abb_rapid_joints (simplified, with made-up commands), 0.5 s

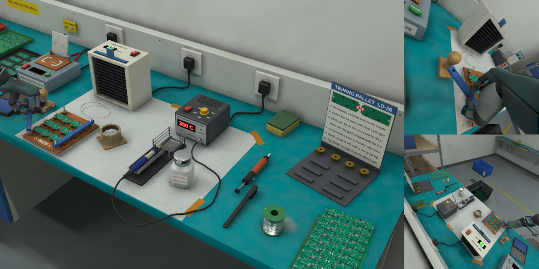R joints -55 62 65 15 -12, 475 609 41, 12 -5 -99, 43 90 0, 3, tips 19 33 107, 19 57 108, 7 45 62. Torso joints 574. Base. Camera 1809 244 917, -63 49 -60, 61 79 0
MoveAbsJ [-55.1,61.8,65.3,15.2,-12.0], v10, fine, tool0;
g_MoveTo 3.0;
Set_thumb [19.3,33.1,106.6];
Set_index [19.4,57.4,107.9];
Set_middle [6.8,44.8,62.3];
Set_torso [573.6];
Set_base [0.0,0.0,0.0];

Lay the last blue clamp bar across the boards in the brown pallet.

MoveAbsJ [-54.5,64.5,60.0,18.3,2.7], v50, fine, tool0;
g_MoveTo 0.0;
Set_thumb [19.8,39.5,104.2];
Set_index [20.3,50.3,104.0];
Set_middle [6.8,44.8,62.2];
